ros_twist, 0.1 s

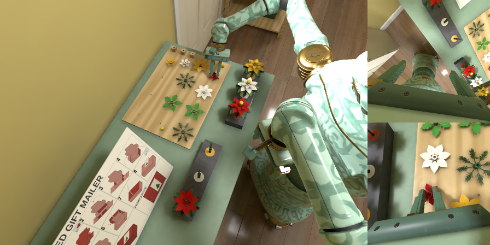R 372 -498 780, 21 45 -87, 90 -43 0, 21. L 411 28 1071, 0 0 -100, 0 -100 0, 110. Base. Camera 658 184 1696, -7 -45 -89, -97 24 -4

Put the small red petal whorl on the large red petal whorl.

right_twist: {linear: {x: -0.006, y: 0.001, z: -0.034}, angular: {x: 0.00, y: 0.00, z: 0.00}}
right_gripper: {position: 0.021}
left_twist: {linear: {x: 0.000, y: 0.000, z: 0.000}, angular: {x: 0.00, y: 0.00, z: 0.00}}
left_gripper: {position: 0.110}
cmd_vel: {linear: {x: 0.000, y: 0.000}, angular: {z: 0.00}}
